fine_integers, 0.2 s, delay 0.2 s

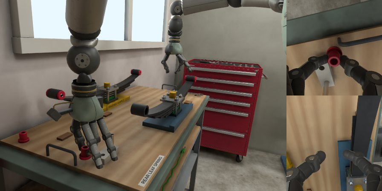R 553 -468 188, -1 1 -100, -100 0 1, 29, tips 0 -24 145, 23 101 131, 0 23 147, -23 102 129. L 566 223 58, 1 0 -100, 96 -27 1, 15, tips 0 17 144, 23 -89 140, 0 -16 146, -23 -89 140. Base. Camera 226 620 343, 40 -88 -26, -91 -42 5
55296,-46809,18815,-22147,22232,261,2923,0,-2427,14486,2303,10104,13064,0,2266,14653,-2303,10224,12892,56553,22319,5804,25022,18886,110,1467,0,1651,14408,2303,-8875,14003,0,-1586,14560,-2303,-8881,14001,0,0,0

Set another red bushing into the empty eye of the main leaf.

56399,-39257,18407,-21471,21544,1685,4372,0,-3135,14482,2303,10347,12904,0,2933,14651,-2303,10230,12884,57695,16667,9854,25862,13405,89,40,0,180,13823,2303,-8658,14154,0,594,13549,-2303,-8662,14153,-2,-3,3
